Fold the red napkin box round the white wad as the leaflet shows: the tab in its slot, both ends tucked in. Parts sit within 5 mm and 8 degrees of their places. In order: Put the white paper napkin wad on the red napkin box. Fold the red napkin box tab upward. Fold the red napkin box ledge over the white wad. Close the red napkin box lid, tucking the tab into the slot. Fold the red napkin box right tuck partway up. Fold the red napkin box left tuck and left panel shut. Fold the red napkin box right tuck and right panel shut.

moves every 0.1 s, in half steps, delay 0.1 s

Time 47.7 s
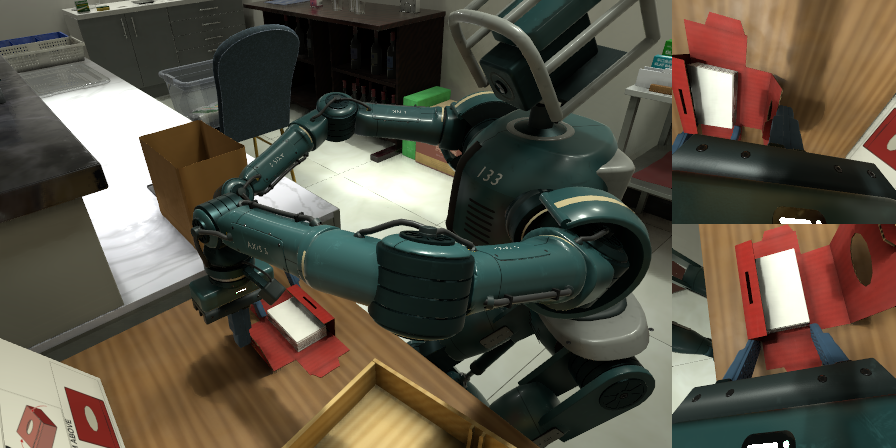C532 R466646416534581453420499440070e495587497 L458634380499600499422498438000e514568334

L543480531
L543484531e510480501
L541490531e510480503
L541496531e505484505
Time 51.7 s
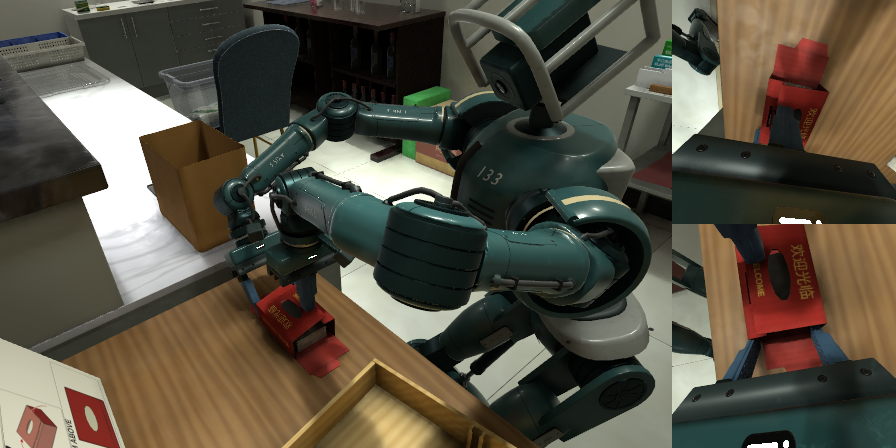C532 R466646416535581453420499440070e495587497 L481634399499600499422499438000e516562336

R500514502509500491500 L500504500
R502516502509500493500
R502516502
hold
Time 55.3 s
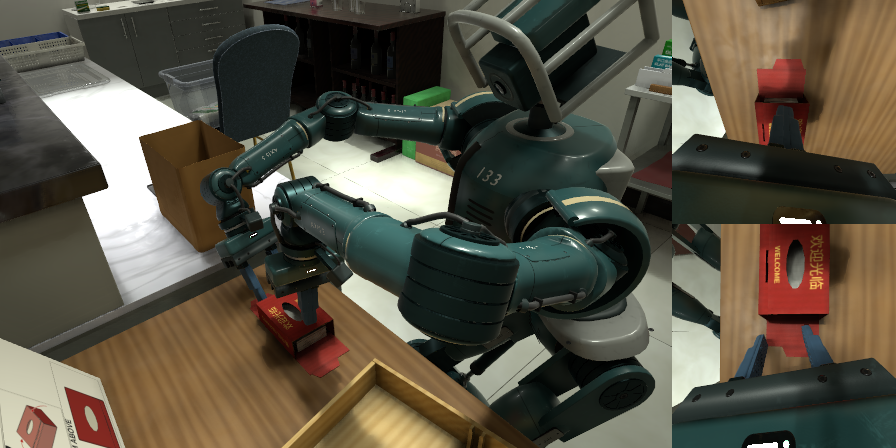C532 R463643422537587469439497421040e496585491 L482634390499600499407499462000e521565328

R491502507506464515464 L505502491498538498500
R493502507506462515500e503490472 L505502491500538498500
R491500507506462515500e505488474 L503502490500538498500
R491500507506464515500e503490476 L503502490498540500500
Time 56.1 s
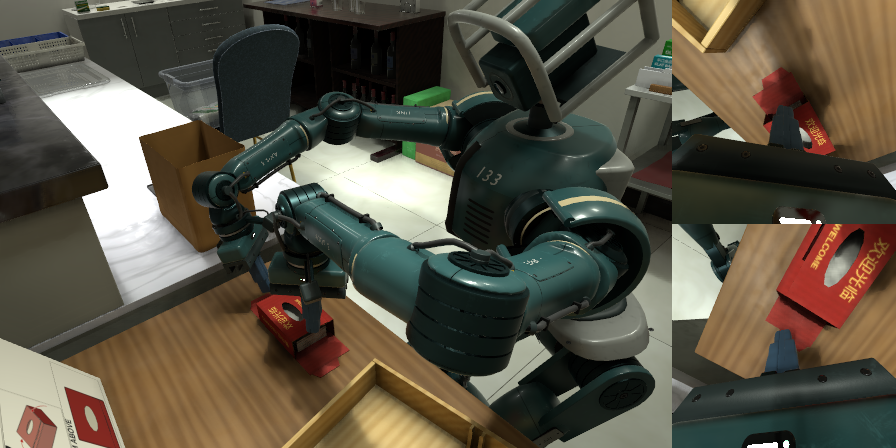C532 R459643425526596494488497401000e497581481 L484635386500600499402501518000e523568324

R489500507506462515500 L505502491500538498500
R489500507506464515500 L505502491500538498500
R489500505506464515500 L503502492498538500500e505502495
R489500505506464515500 L503504492498538500500e504500497
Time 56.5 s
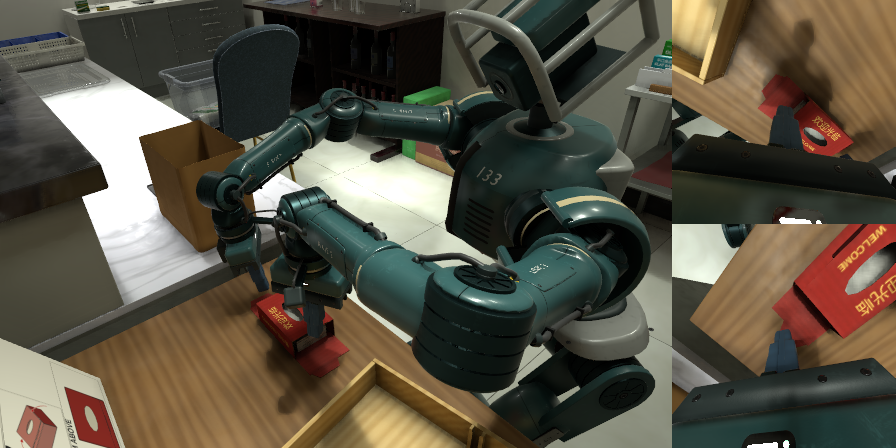C532 R457643426516599504515502401000e497579479 L485635384501600499410501544000e524570322

R487500505506464515500 L503504492498538500500
R487498505506464515500 L503504492500540498500
R490498503506462515500 L503504494500540498500
R489498505504464515500 L503508494498536500500
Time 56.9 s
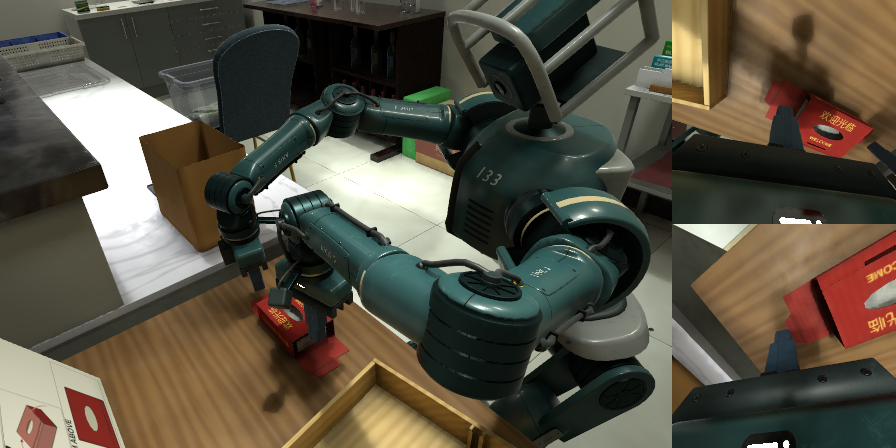C532 R454642427503599511540509409000e498576479 L485636382501600499427502568000e524572321

R490500503504468515500 L505526495498524500500
R490500503505474511500 L505542493500512500500
R494500501503484506500 L503538494
L500520498
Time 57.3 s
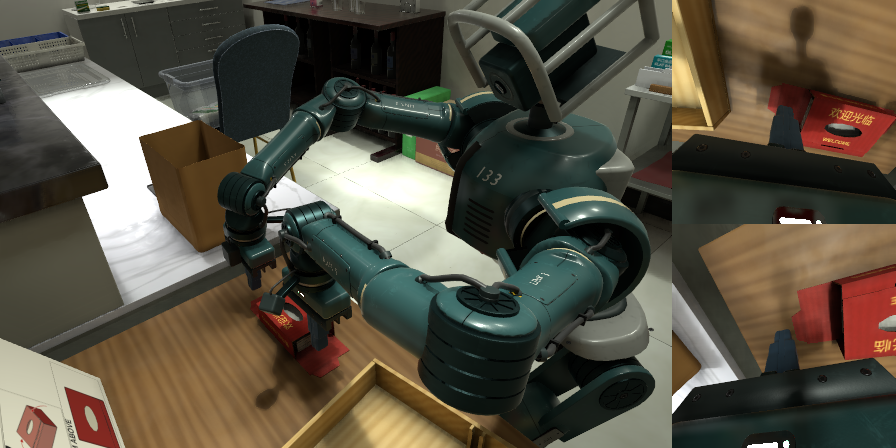C532 R452642428492599514557516419000e498575481 L486641381501600498438502578000e524574320

R500500502500498502500
R500500500
hold
hold
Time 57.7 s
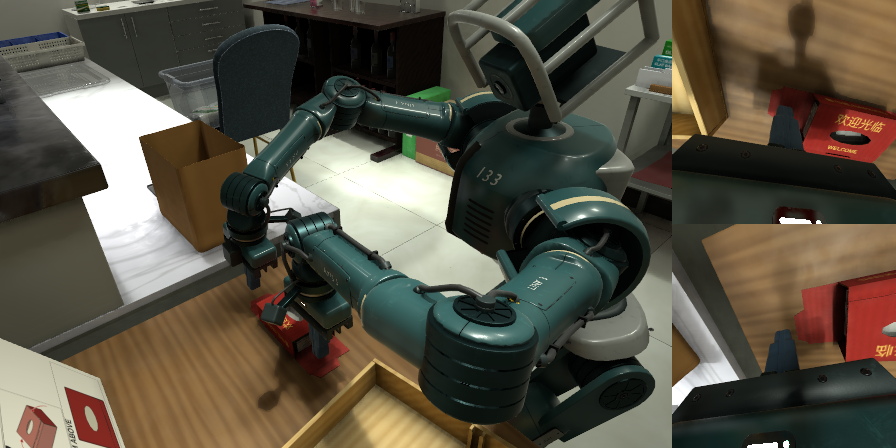C532 R452642428490598514559518421000e498574481 L486643381501600498438502578000e524576320

R500514500500502500500 L498518502500502500500e496500503
R500528500 L498534504e491506505
R500532500498502498500 L498536504e492510503
R500522500 L498526502e494510501
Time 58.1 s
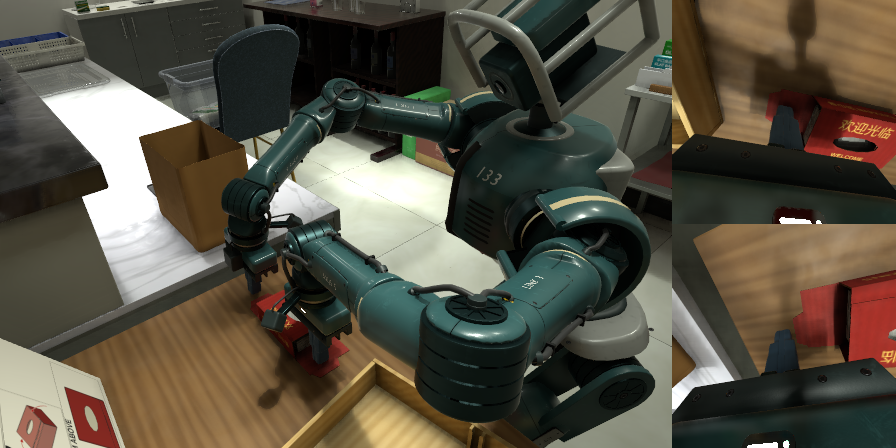C532 R452646428490598514558518421000e498575481 L486648381501600498438502579000e523576320

R500510500 L500516502
hold
hold
R502504496502502500500 L500516500
R507502493
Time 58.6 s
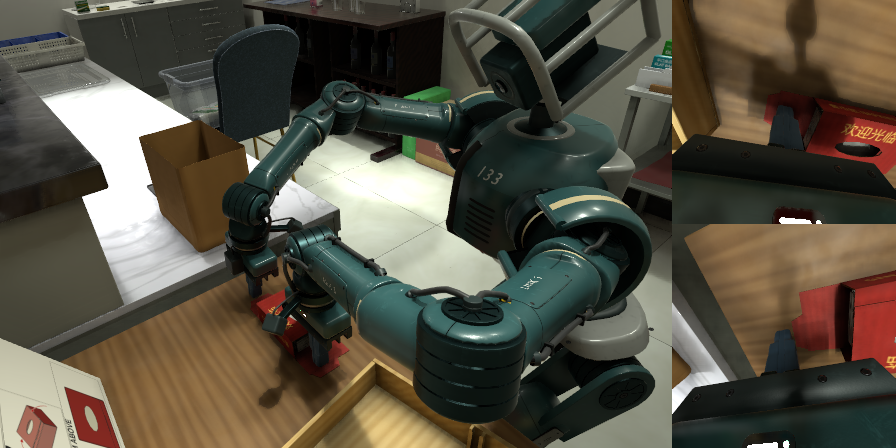C532 R452647428490599514558517420000e498577481 L486649381501600498438502579000e522577320

R509502489500502498500 L500518500
R507502489
R503500492
R503498492
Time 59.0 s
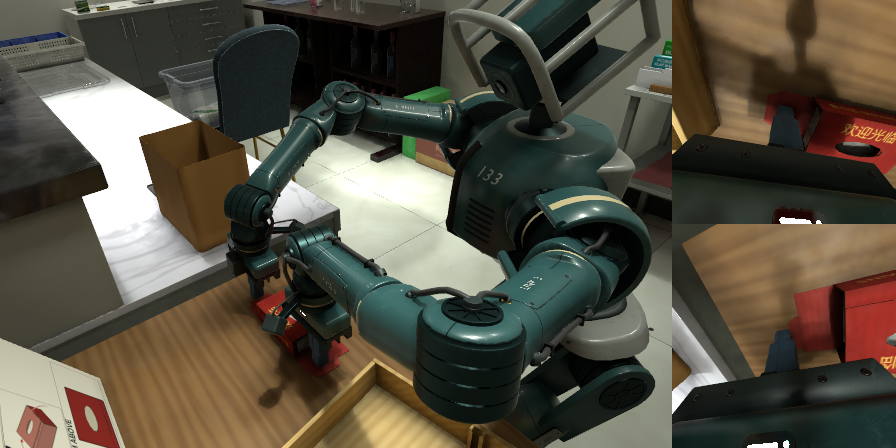C532 R453647427490598515556518419000e498577480 L486649381501600498438502579000e522577320

R503494492
R503490492
R505488491
R505486489
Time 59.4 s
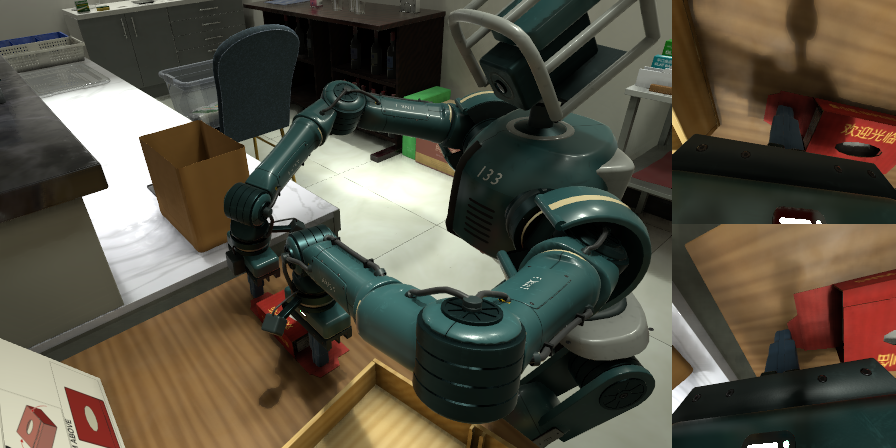C532 R453646427490598515557518419000e498576480 L486649381501600498438502579000e522577320

R505486489
R503486492
R496492503
R488502515
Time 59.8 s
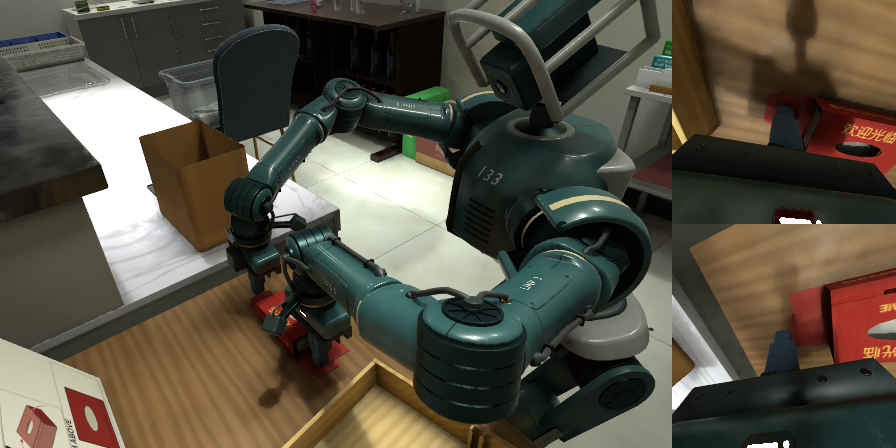C532 R454643425491598514557517420000e498575480 L486649381501600498438502579000e522577320

R488518513e499502506
R493526507
R500520496
R505508493
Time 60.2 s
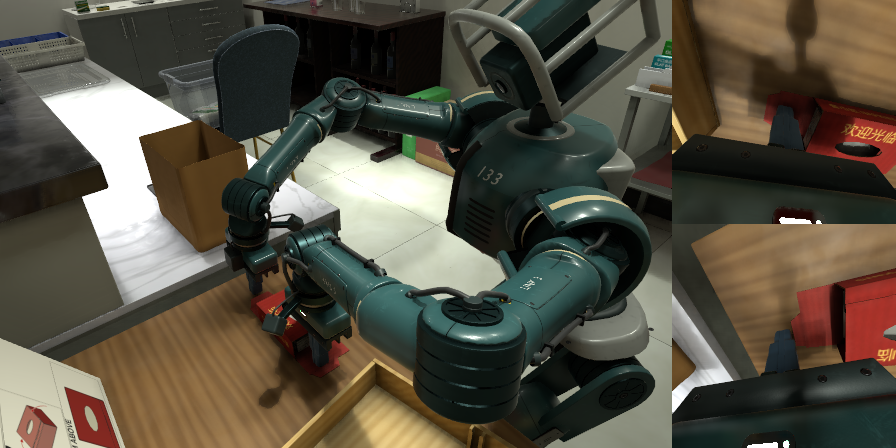C532 R453645427491599514557517419000e498575480 L486649381501600498438502579000e522577320

R505496491495500495500
R503490494487500492500
R501492494483500490500
R501496494485500488500
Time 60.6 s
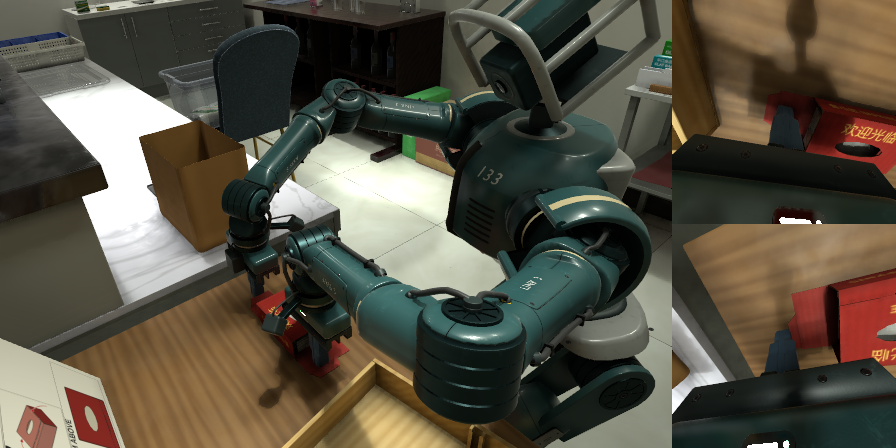C532 R454645426493599510557512419000e498576481 L486649381501600498438502579000e522577320

R505498491489500491500
R507500489493500495500
R508504487
R505508489
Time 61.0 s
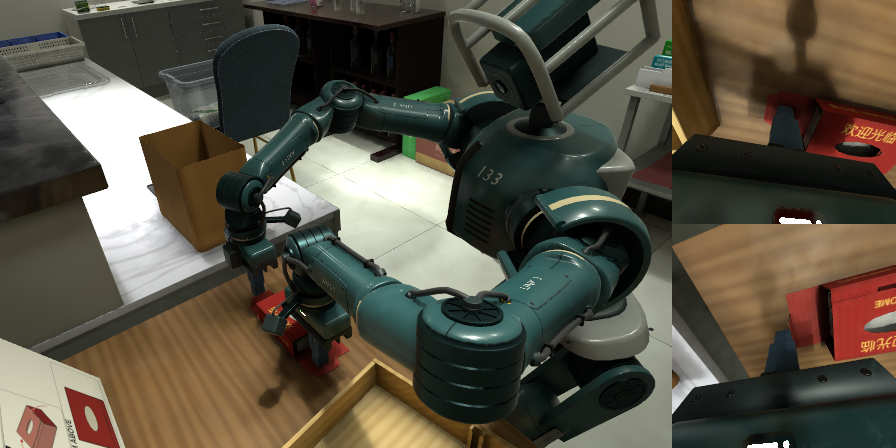C532 R455644424499600501558502418000e497577484 L486649381501600498438502579000e522577320

R505510491
R503508492
R503498494
R501488494
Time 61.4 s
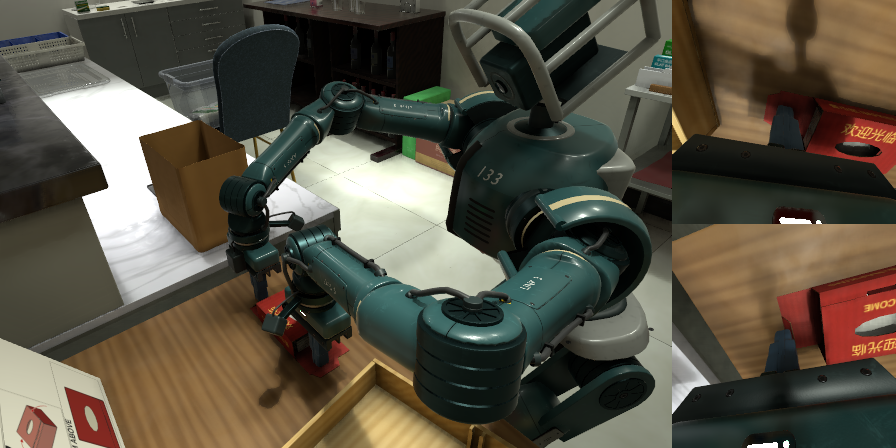C532 R456646422499600501558502418000e497578483 L486649381501600498438502579000e522577320

R505484489
R510490485 L500516500
R510502485 L502506498
R508512487 L505496493
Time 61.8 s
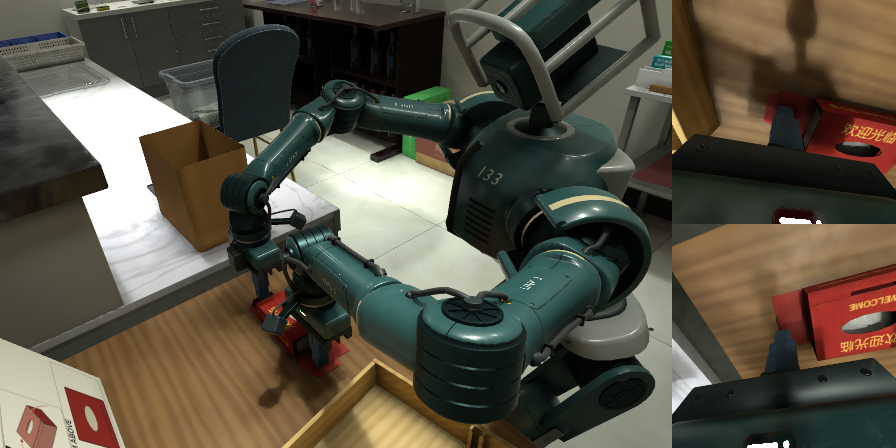C532 R458643420499600501558502418000e498576482 L486649381501600498438502579000e522577320

R505520493 L515488480495500495500
R502524496 L524486467487500492500
R500524500 L524494467483500488500
R498520500 L519504472483498488500
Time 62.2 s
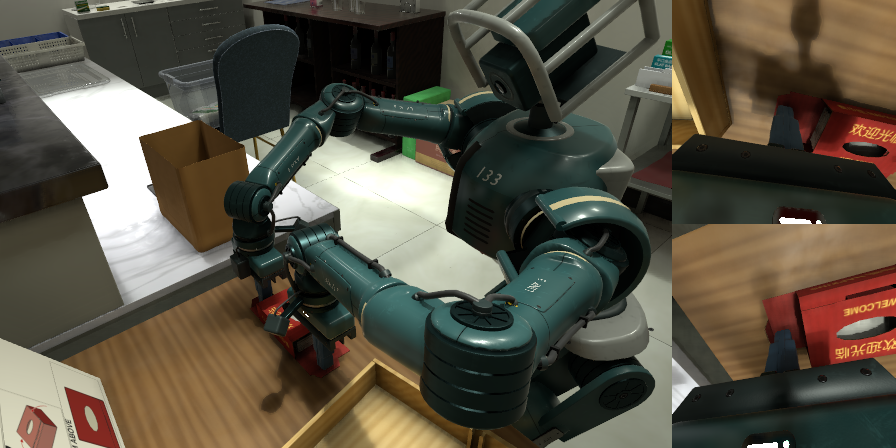C532 R459646419499600501558502418000e497578481 L489647378504600494439507579000e524576319

R500514500 L512510483487500490500
L505514493495500495500
L498512498
L498508498
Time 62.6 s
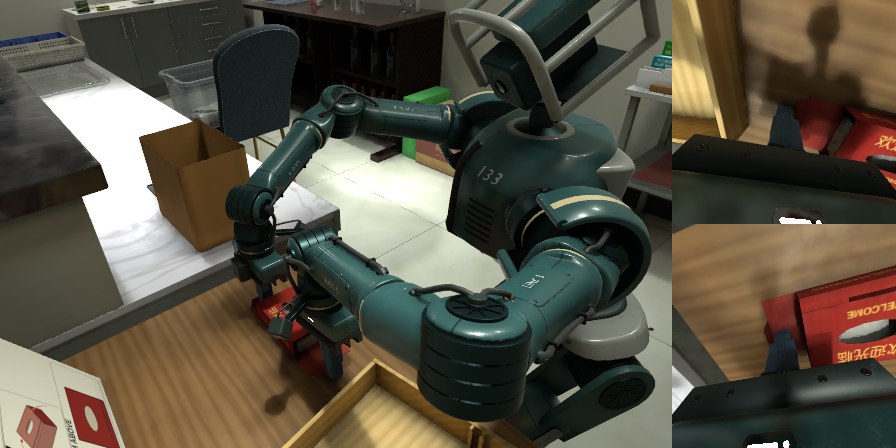C532 R459647419499600501558502418000e497578481 L492649374511598486439518578000e523576320

L498506500
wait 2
L496504502
L495504505500498500500
L493502509
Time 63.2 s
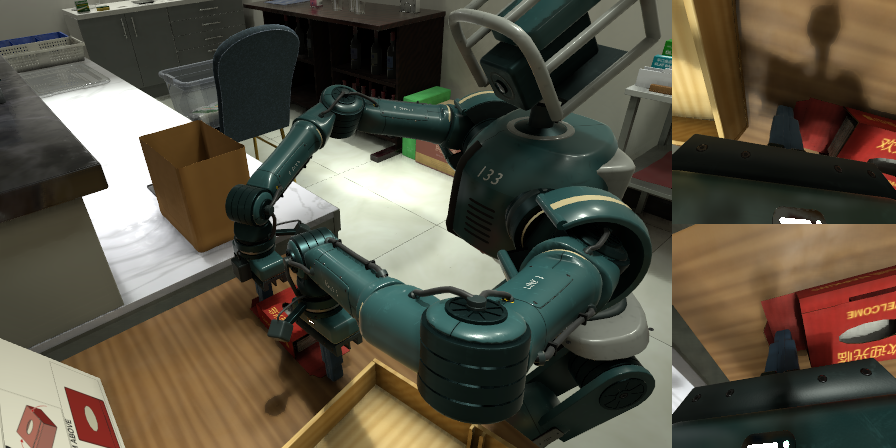C532 R459647419499600501558502418000e497579481 L492649374511598486439518577000e523576320

R500514500 L491502511
hold
L493500507
L493496507
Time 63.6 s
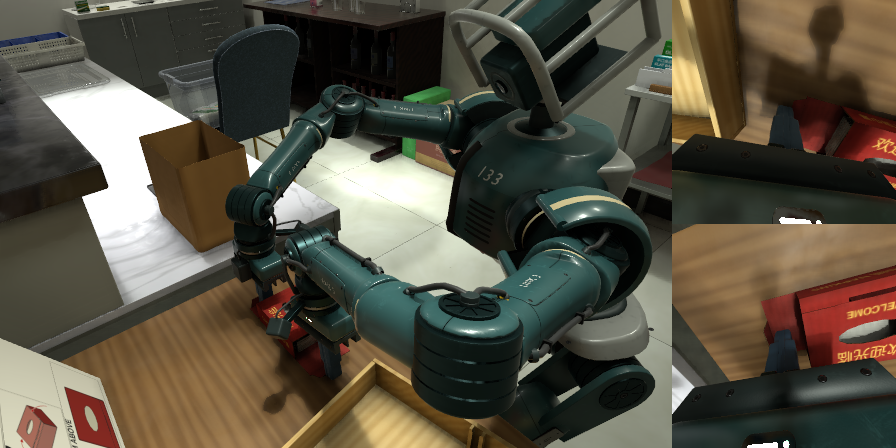C532 R459647419499600501558502418000e497579481 L491649375511598485439519577000e522576321

L493492507e502488504
L491486507
L491484509
L491484507
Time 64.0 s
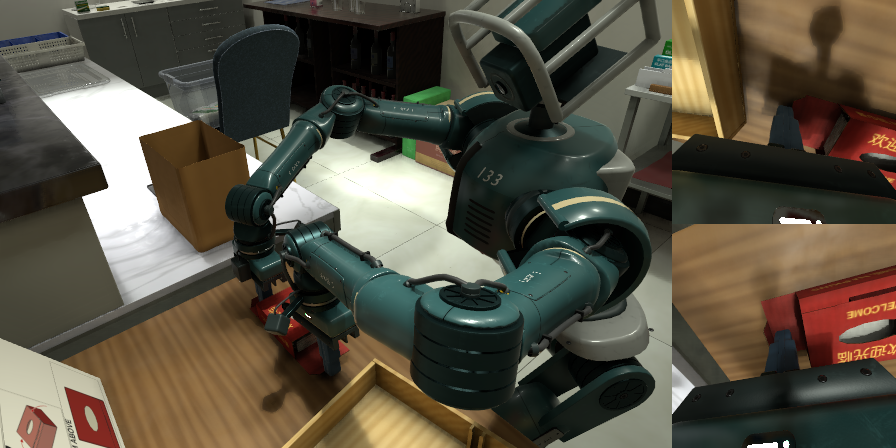C532 R458647419499600501558502418000e497579481 L491647375511598486439518577000e522575322

L496488503
L503494494
L510502487
L508516487
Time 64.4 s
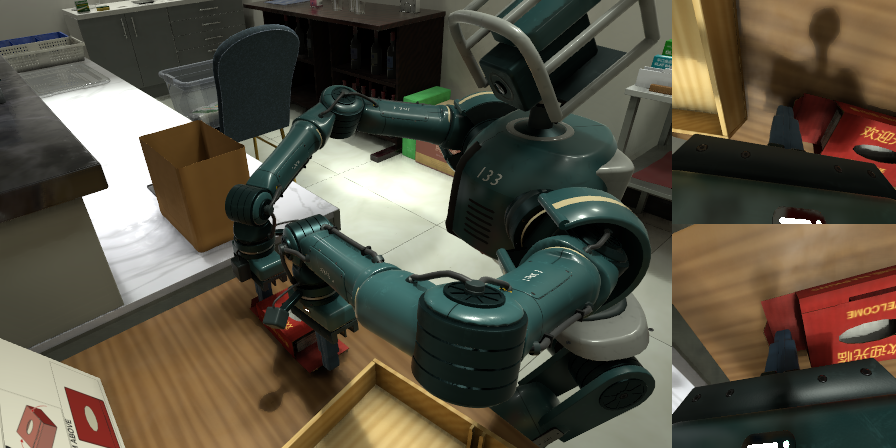C532 R458647419499600501558502418000e497579481 L491645375511598486439517577000e523574321

L503526492
L498520502
L493508509
L491496509505500505500
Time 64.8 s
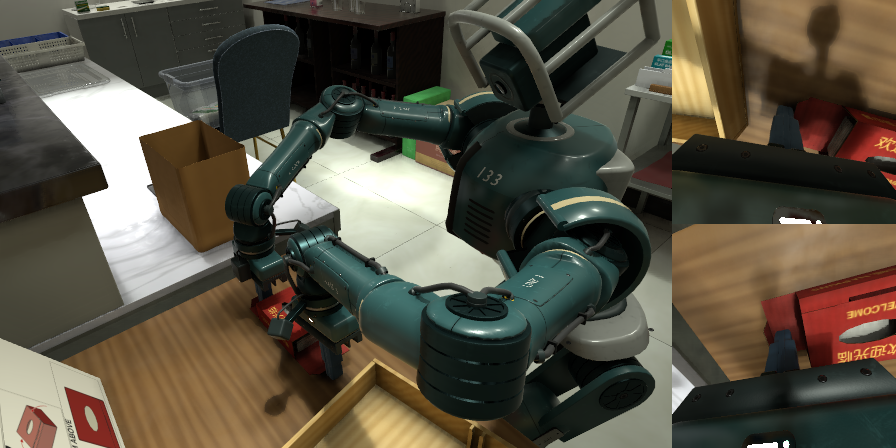C532 R458647419499600501558502418000e497579481 L491648375511598486439517577000e522576321

L495490505513500510500
L495490505517500512500
L493494505515500512500
L491498509511500507500
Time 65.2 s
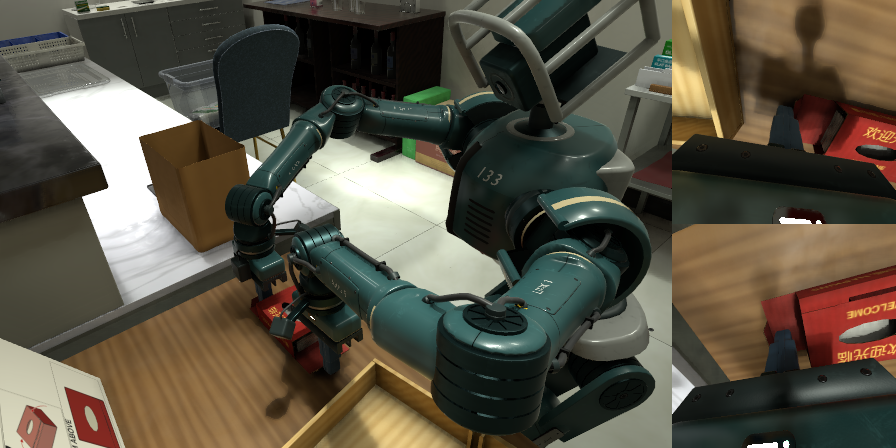C532 R458647419499600501558502418000e497579481 L490646376503600495438506578000e527577317

L491500511
L491504511502500502500
L491506511
L491508509
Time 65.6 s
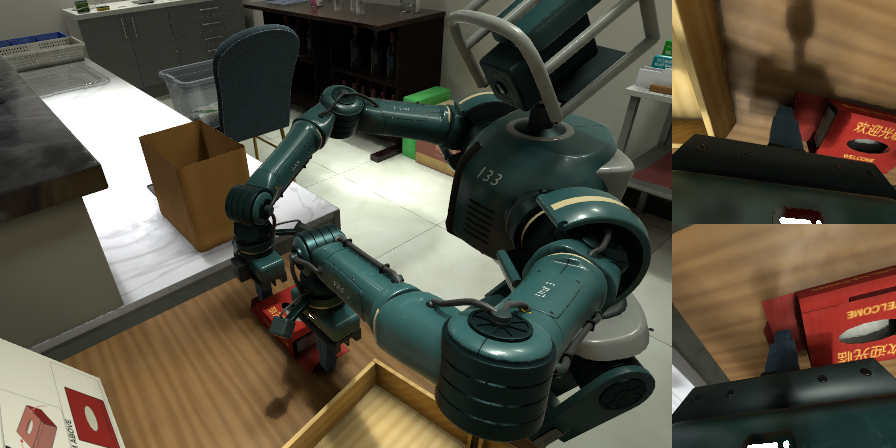C532 R458647419499600501558502418000e497579481 L489647378501600498438502578000e526577317

L493508505
L500500498
L505492491
L510494485
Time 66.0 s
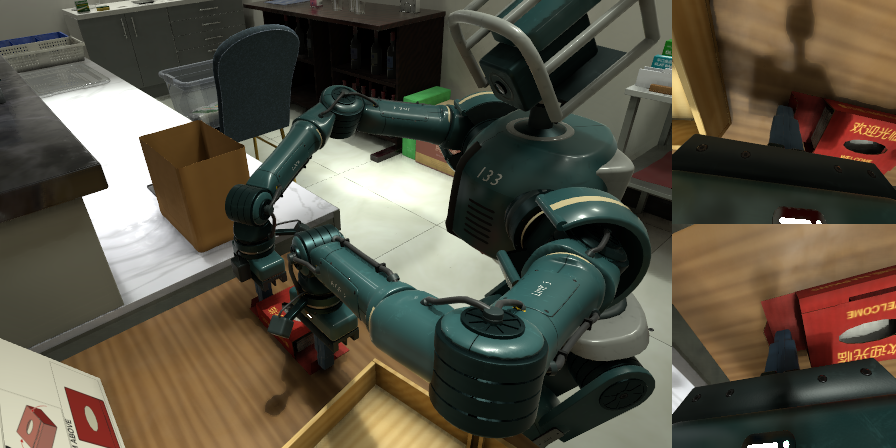C532 R458647419499600501558502418000e497579481 L489646378501600498438502578000e526577317

L510502485
L507510489e509500493
L502514496e502500498
L498512500
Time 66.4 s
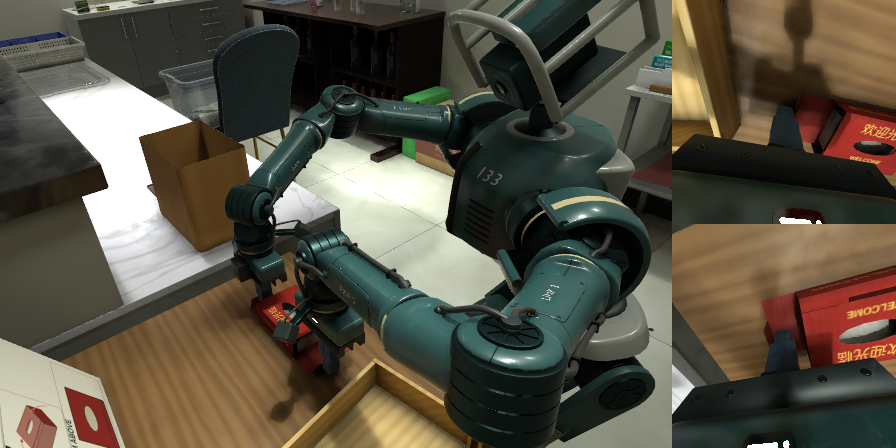C532 R458647419499600501558502418000e497579481 L490648376500600498438502578000e528577315

L498508500
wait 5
L498502498
hold
hold
hold
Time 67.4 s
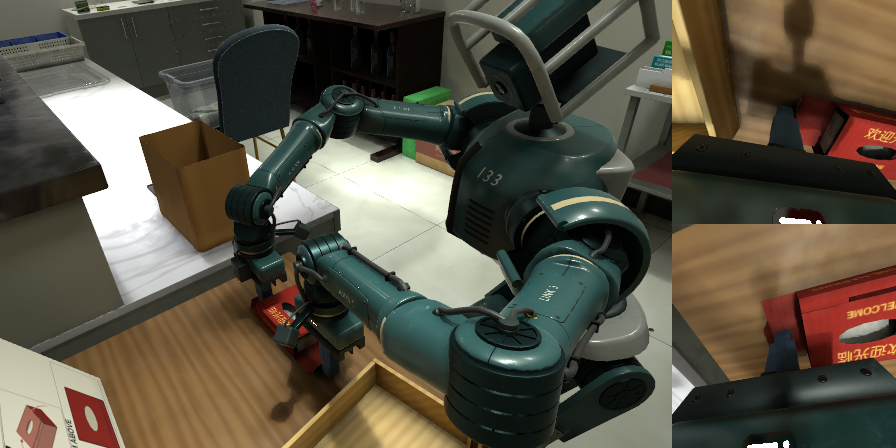C532 R458647419499600501558502418000e497579481 L490649376501600498438502578000e528578315

L493504505
L489506509
L489506511
L491502509
L493498505
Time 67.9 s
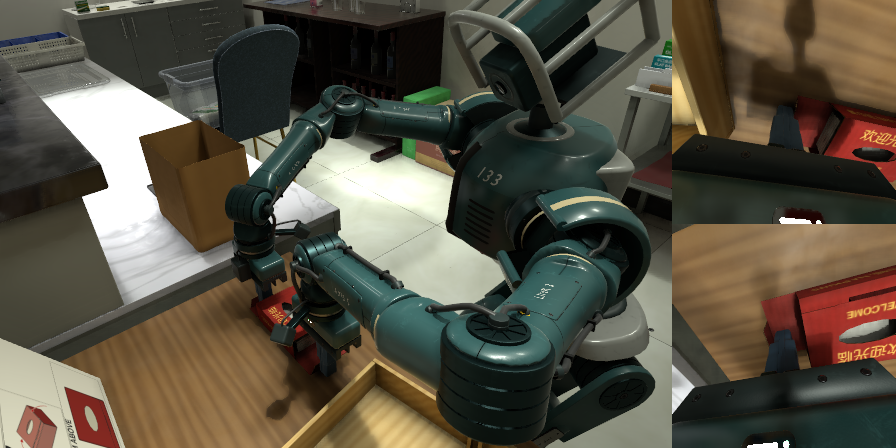C532 R458647419499600501558502418000e497579481 L489649377501600498437502578000e526578317

L495494505502500500500
L495488505
L493484505
L493482507
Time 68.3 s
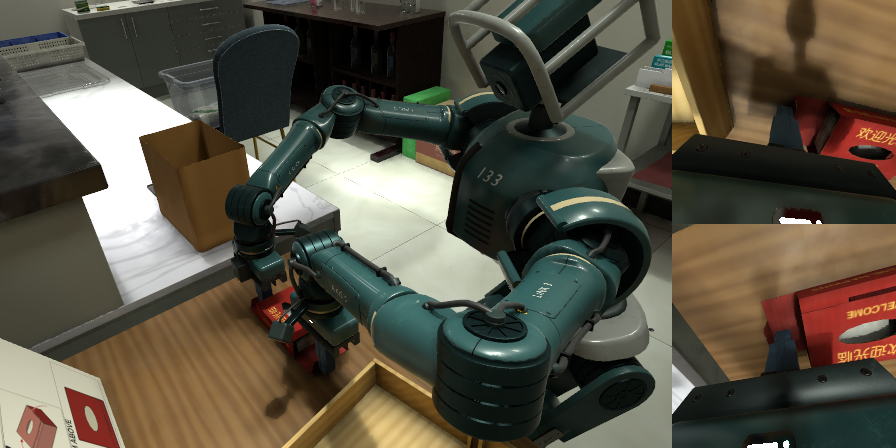C532 R458647419499600501558502418000e497579481 L489648377501600498438503578000e526577317

L491482509
L488482513
L488482515
L486484514
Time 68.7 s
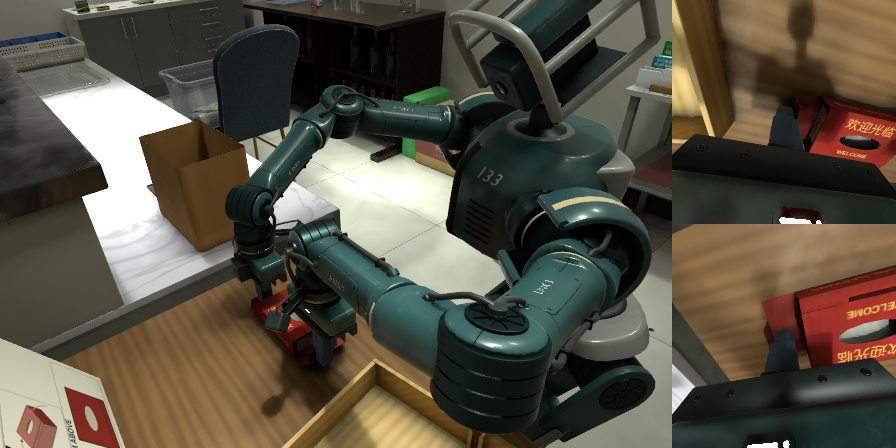C532 R458647419499600501558502418000e497579481 L487643379501600498438503578000e525576319

L486490514
L488496513
L491504509
L496518503e493500507
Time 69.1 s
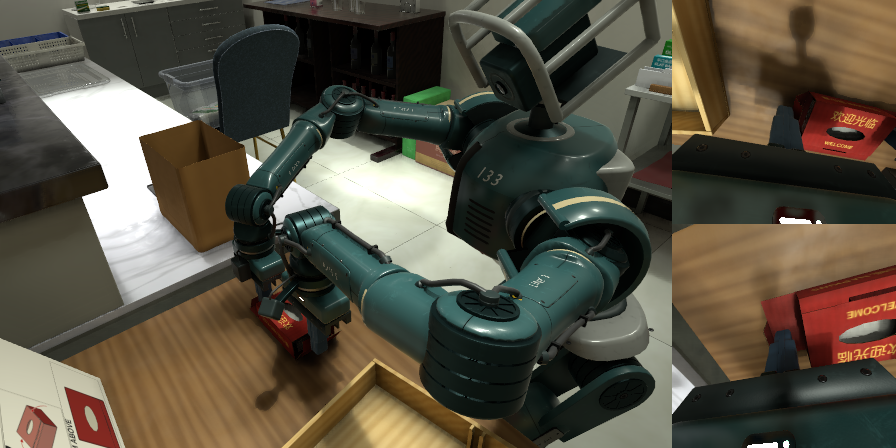C532 R458647419499600501558502418000e497579481 L486641381501600498438502578000e524575320

L498532502e494504503
L498534500
L498528500
L496516503
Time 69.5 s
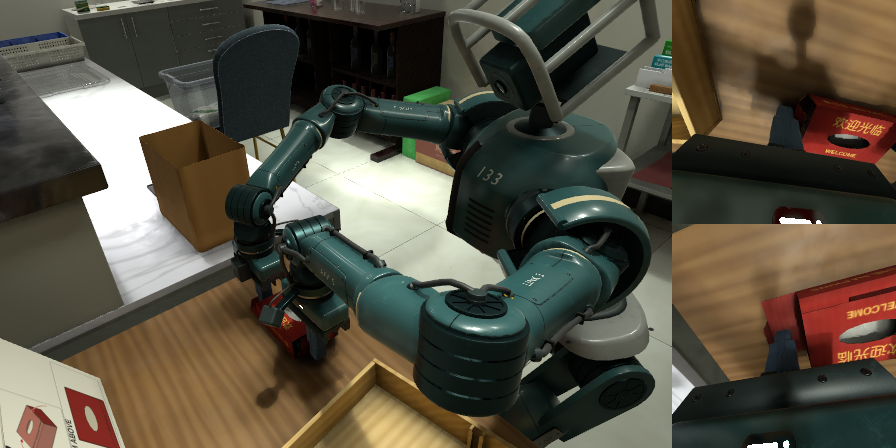C532 R458647419499600501558502418000e497579481 L485647382501600498438502578000e522576321

L495508507
L491502511
L490500513
L493496507502500500500
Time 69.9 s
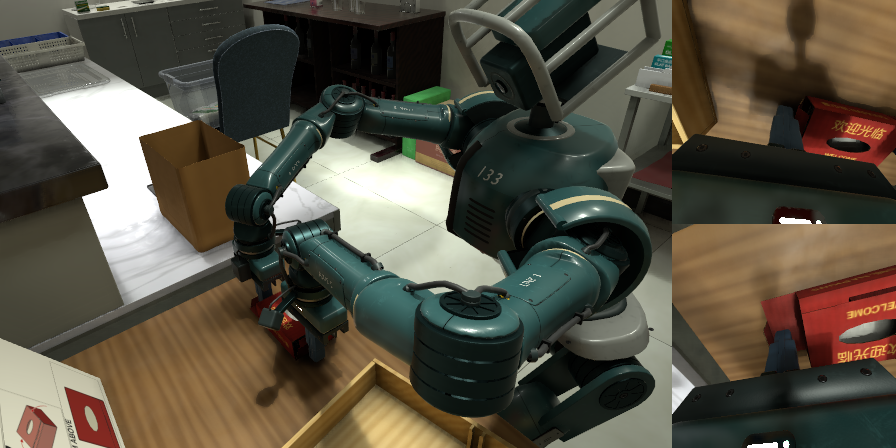C532 R458647419499600501558502418000e497579481 L484647383500600499437501578000e521576322

L498490502506500503500
L500480498511500507500
L500478500515500512500
L495486505515500512500
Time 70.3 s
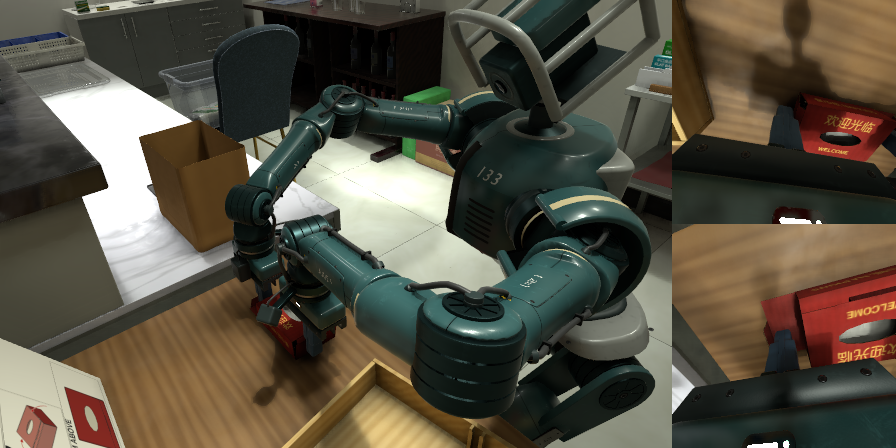C532 R458647419499600501558502418000e497579481 L484644384497600504437495578000e525576319

L491496511515502512500
L489500511513502510500
L491500511509500507500
hold
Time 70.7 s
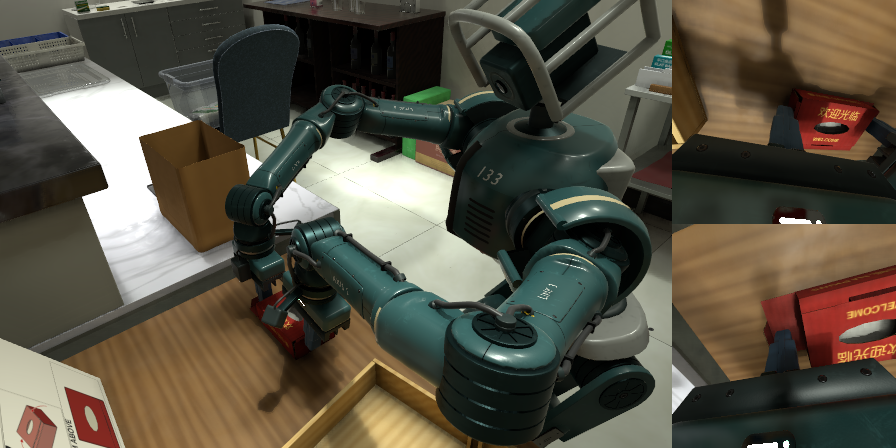C532 R458647419499600501558502418000e497579481 L483643385490599512439484577000e527578316

hold
L500502498502500500500
L505502491
hold
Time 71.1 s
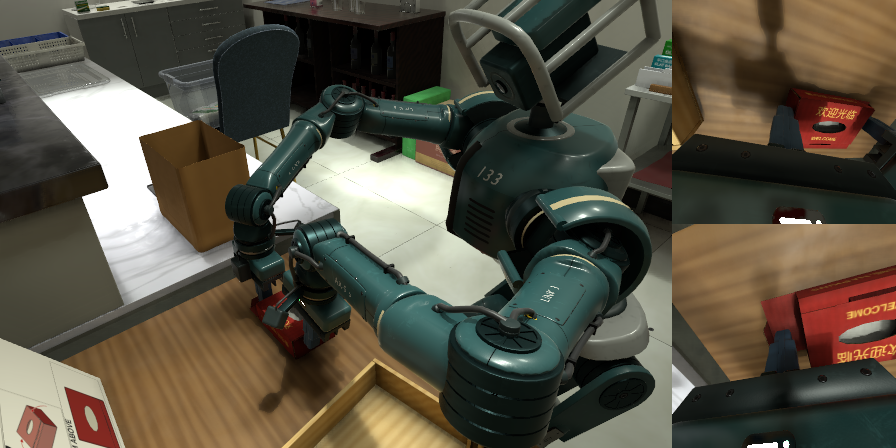C532 R458647419499600501558502418000e497578481 L483643385488598514439481577000e528579315

hold
hold
R500504498500498498500 L498502502
R500492498500496498500 L496502503
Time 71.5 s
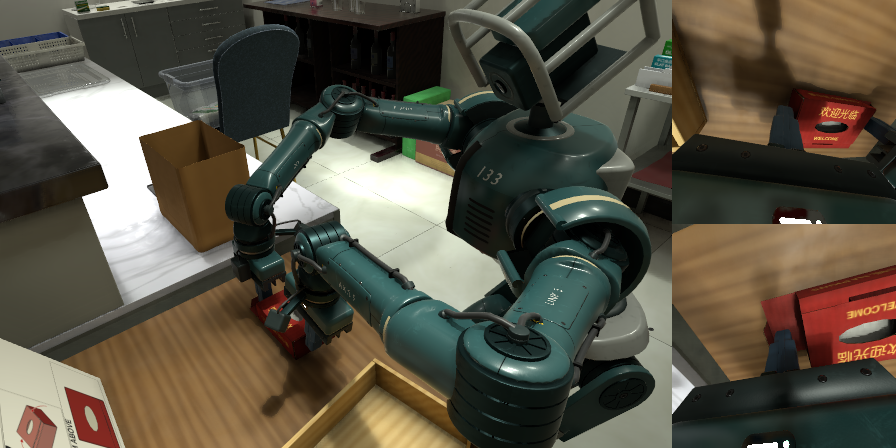C532 R458647419499600501558502418000e497579481 L483643384488598515439481577000e529579314

R500480500
R495468507 L498500504
R485474520
R476490531
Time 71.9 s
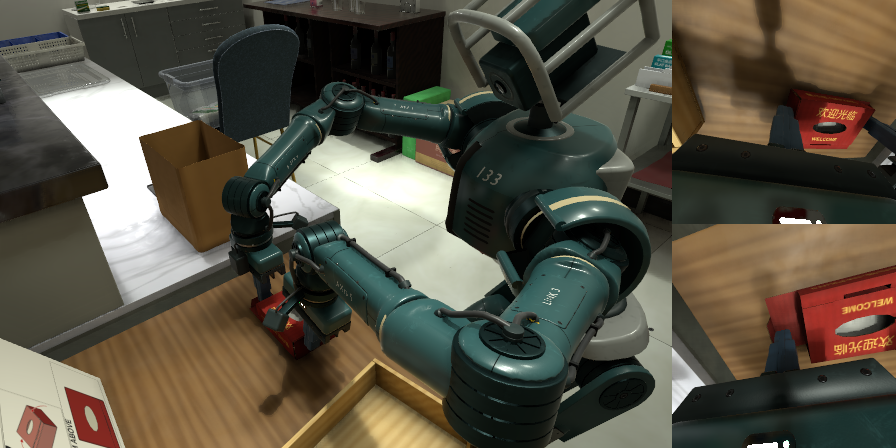C532 R457642420499600501559501419000e498577482 L482643385488598515439481577000e528579315

R476506531
R483514526
R493520511
R500524500
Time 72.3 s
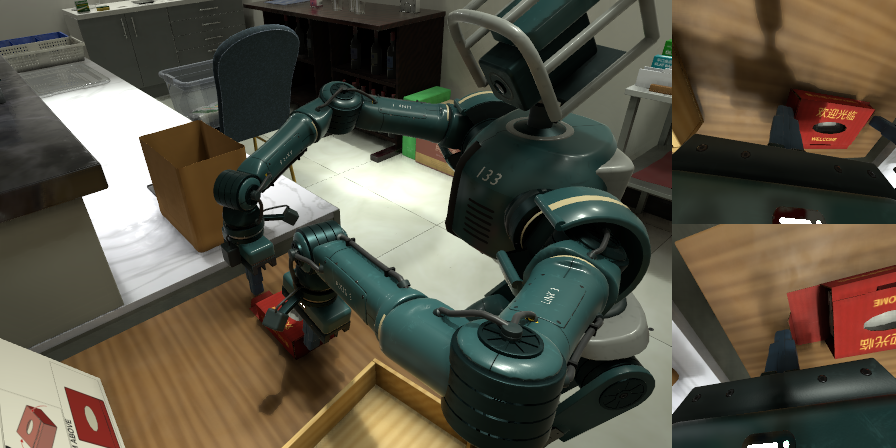C532 R454645425500600501559501419000e497578485 L482643385488598515439481577000e528579315

R505520493e501500492 L500500502
R507514491e501500492 L498500502
R507506491e501500494 L498500502e500492504
R505502491 L498500502
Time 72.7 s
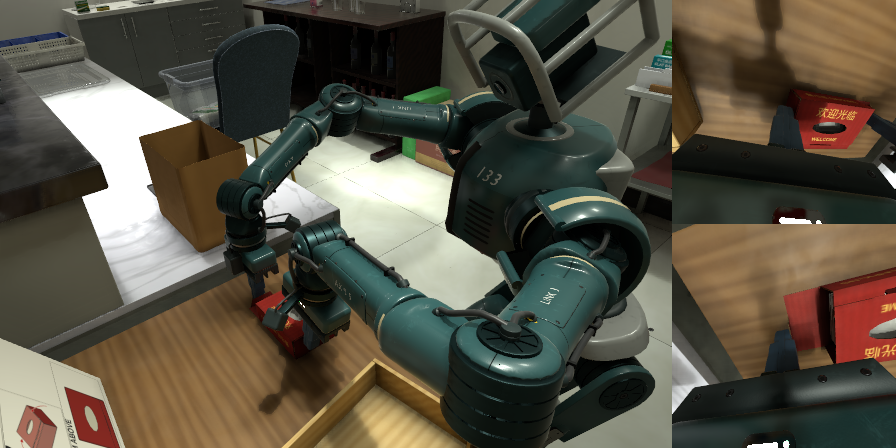C532 R455648424500600501559501419000e497579484 L482643385488598515439481577000e528579315

R505498493
R505494495
R503488494
R503482492
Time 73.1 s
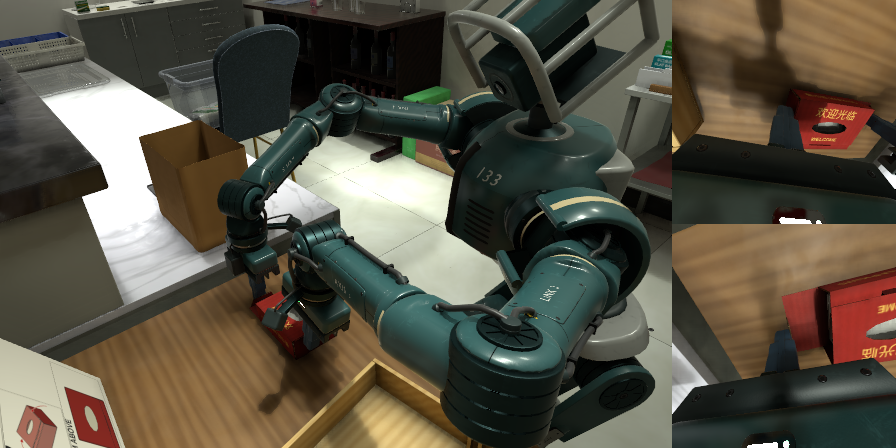C532 R455646424499600502559502419000e497578483 L482643385488598514438482577000e528578316

R505480491
R507480491
R509482489
R510482485
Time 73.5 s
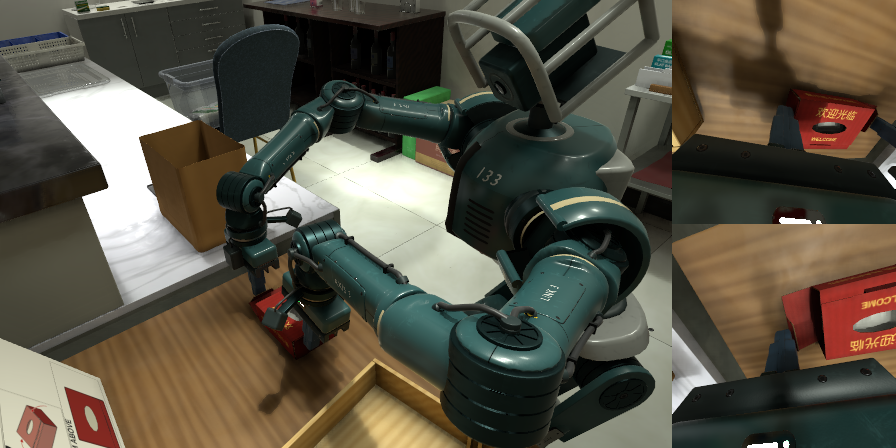C532 R455643423499600502559502419000e498577483 L482643385488598514438482577000e528578316

R512484483
R512488483 L500500502
R510494487
R507502491
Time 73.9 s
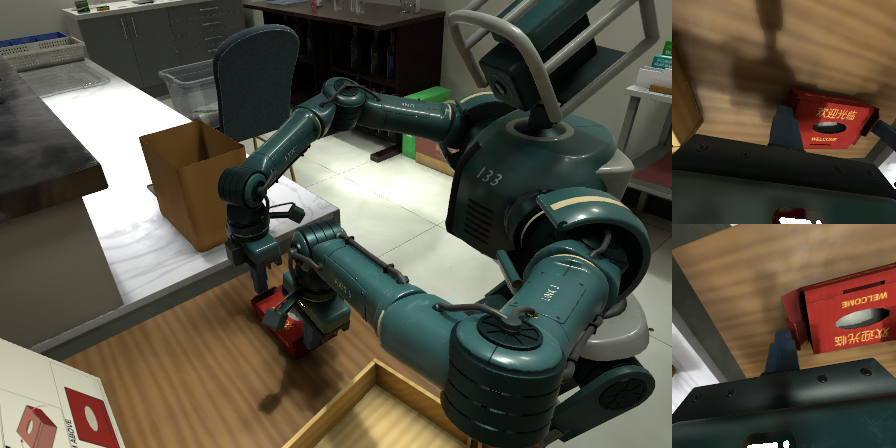C532 R457639420499600502559502419000e498575481 L482643385488598514438482577000e528578316

R505520495
R505534495
R505542495
R500530498
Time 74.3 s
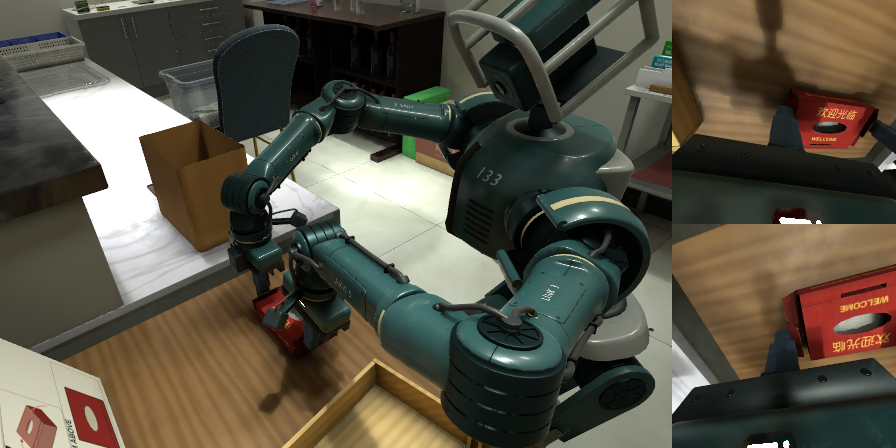C532 R458643419500600502559502419000e498576481 L482643385488598514439481577000e528578316

R502516498 L500500500
R507508495
R509502489
R512498485
